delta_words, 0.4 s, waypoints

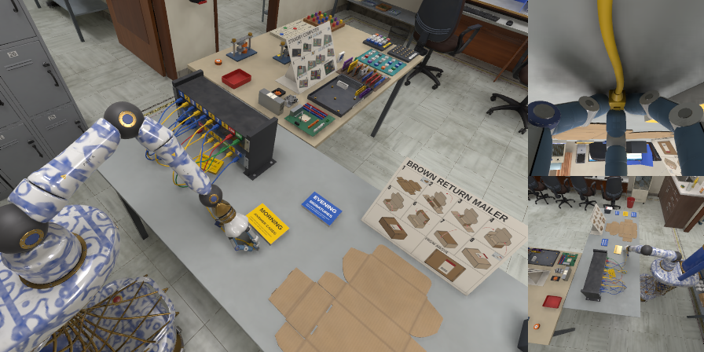R 39 927 448, 58 76 -28, 72 -33 61, 8, tips 0 -14 145, 13 9 146, -6 3 146. Base. Camera 944, 6 77 64, 100 -8 0

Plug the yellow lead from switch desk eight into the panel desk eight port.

R up 3 tipaway 0 close 8t500514493i481488487m518489487 B500500500
